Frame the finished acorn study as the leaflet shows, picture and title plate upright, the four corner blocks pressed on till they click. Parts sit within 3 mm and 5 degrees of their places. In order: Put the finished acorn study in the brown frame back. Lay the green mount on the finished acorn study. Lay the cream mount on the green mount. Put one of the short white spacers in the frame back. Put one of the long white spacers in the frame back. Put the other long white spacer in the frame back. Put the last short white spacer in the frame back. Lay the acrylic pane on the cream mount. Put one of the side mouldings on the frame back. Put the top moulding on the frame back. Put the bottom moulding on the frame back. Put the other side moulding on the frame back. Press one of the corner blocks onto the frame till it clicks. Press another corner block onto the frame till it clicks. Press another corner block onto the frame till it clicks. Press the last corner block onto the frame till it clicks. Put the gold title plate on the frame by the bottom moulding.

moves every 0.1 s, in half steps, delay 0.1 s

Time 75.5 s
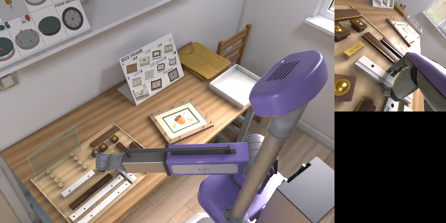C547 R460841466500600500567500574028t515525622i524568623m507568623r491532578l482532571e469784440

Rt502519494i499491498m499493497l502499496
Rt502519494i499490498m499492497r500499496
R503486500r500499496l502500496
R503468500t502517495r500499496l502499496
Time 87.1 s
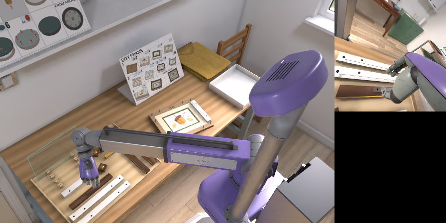C547 R433821435500600500540500408035t515522622i523572623m506572623r492531578l482532570e444767454

R511516467499446499500
R507536477501460499500
R506548487501476499500
R502546494
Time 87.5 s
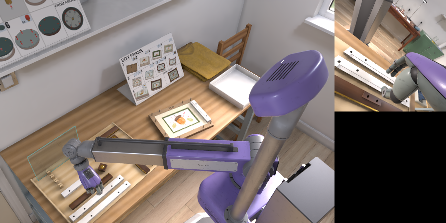C547 R435825428500600500571500430035t515522622i523572622m506572623r492531578l482532570e438771442

R503532500
R501514501
hold
hold
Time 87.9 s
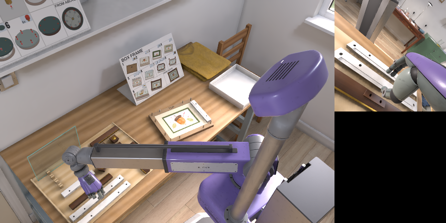C547 R435832427500600500574500433035t515522622i523572622m506572623r492531578l482532570e437777441

hold
R503510500
R503524500
R503532500
R501530501
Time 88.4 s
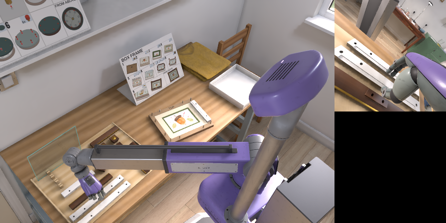C547 R435835427500600500574500433035t515522622i523572622m506572623r492531578l482532570e437779441

R501524501
R501520501
R503512500
Rt500498501
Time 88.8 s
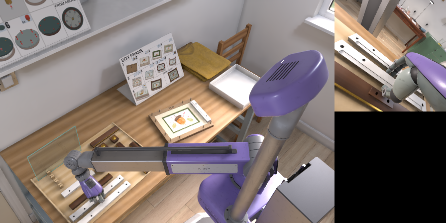C547 R435840427500600500574500433032t515525621i523572622m506572622r492531578l482532570e437784441

Rt500497501
Rm500502501
Rt500496501m500503501
Rt500498501m500498501
Ri500498500m500496500
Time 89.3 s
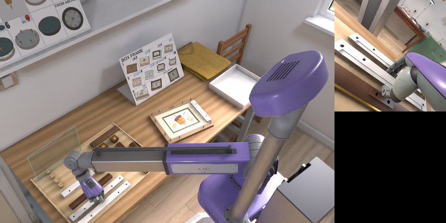C547 R435841427500600500574500433033t515524622i523572622m506571622r492531578l482532570e437785441

Rm500496500
Rm500495500
Ri500498501m500501500
Rm500501500
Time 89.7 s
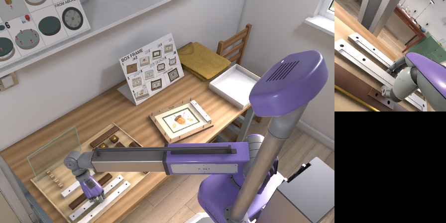C547 R436841427500600500574500433030t515524622i523570623m506567623r492531578l482532570e437785441

Ri500497500
Ri500494500
Ri500492499
Rt500502500i500498500m500499500
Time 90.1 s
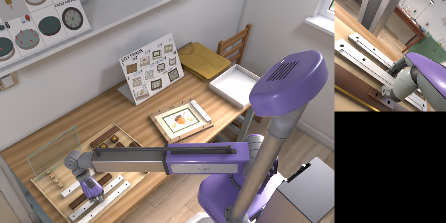C547 R435841427500600500574500433029t515524622i524567623m506568623r492531578l482532570e437785441

Rt501510498i500496499m500496499r500500498l501500499
Rt501517495i499494498m500492497r500499496l501499496
Rt502520494i499491498m500491497l502499496
Ri499490498r500499496l502499496
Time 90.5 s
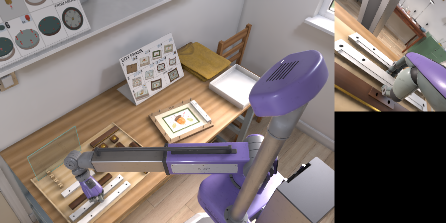C547 R435841427500600500574500433026t515526622i524566623m507566622r492531576l482532568e437785441

R497490500500500503500t502519494m499491497r500499496l502500496
R492474500500502506500r500499496l501499496
R483448501502504510500r500499496l501499496
R476420500502506515500i498490497r500499496l501499496
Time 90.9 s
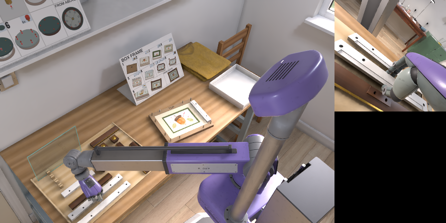C547 R434838427498600501573502432025t515526622i524566623m506566623r492530572l484531563e437783441

R472396499501506517500r500499496
R472382499502506515500r500499496l500500498
R474372499501508514500r500499496
R480366498501506511500
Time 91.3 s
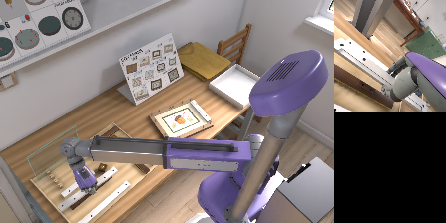C547 R427817427487599502570511429025t515526622i524566623m506566622r492528568l484530559e437764441

R484364499499506510500r500500497l500501499
R490364499
R497386516496516502500
R505424542493538499500m500492497r500500497l501501500
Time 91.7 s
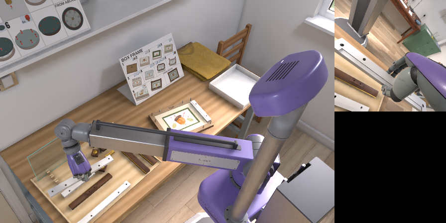C547 R424789427482598503566514426025t515526622i524566623m506566622r492528566l483531557e438740441

R511466569491556498500
R510496582491562498500
R508510587493564499500
R504516592493564502500
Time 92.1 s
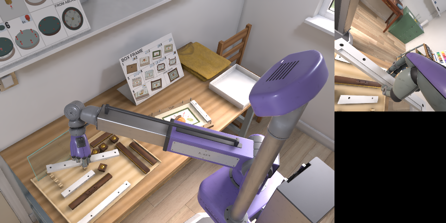C547 R425783441484599504533509406025t515526622i524566623m506566622r492528564l483531557e444733456

R504514595493566505500
R506514599493564505500
R511514601495564503500
R519514605495562503500
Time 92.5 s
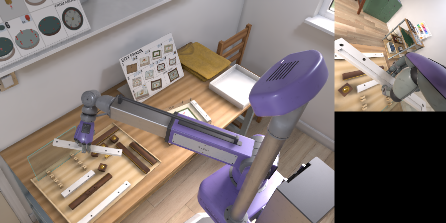C547 R426787461485599505488504401025t515526622i524566623m506566622r492528564l483531557e455737475

R527514605494560500500
R533514607494560500500
R540516608494558498500
R547516606494558498500
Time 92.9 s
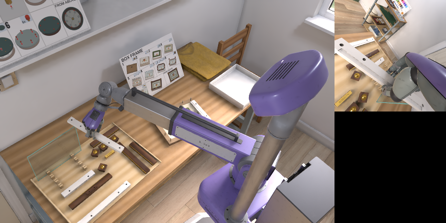C547 R432791485489599506443499418025t515526622i524566623m506566622r492528564l483531557e472742495

R555518603493556496500
R562518601494554495500
R569520599493552493500
R576522598492554491500
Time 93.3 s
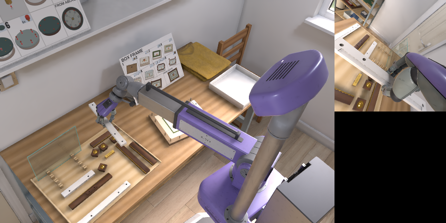C547 R441794503494600504419497442025t515526622i524566623m506566622r492528564l483531557e484745504

R581522596494554492500
R582522597495556493500
R584522601498558496500
R584522604500560497500
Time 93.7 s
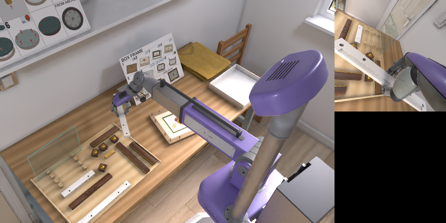C547 R457799524499600499403499477025t515526622i524566623m506566622r492528564l483531557e500749515

R590520604501560499500
R592520601501560499500
R599520596503560500500
R602518590503558500500
